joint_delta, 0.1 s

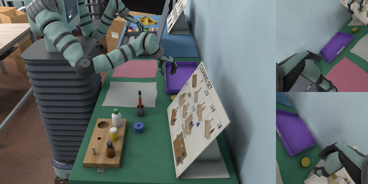R joints 37 35 -27 89 58 -81 42, 562 -202 181, 0 0 -100, 97 26 0, 34, tips 13 16 104, 20 63 105, 6 63 105. L joints 12 -5 -10 137 45 -144 62, 374 158 254, 0 0 -100, -100 0 0, 81, tips 13 10 103, 18 -89 104, 3 -90 105. Torso joints 356. Base. Camera 521 -1268 763, -8 84 -54, 100 7 -4

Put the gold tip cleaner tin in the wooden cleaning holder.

R500497498494496506497501t500497500i500503500m500502500 B500500500
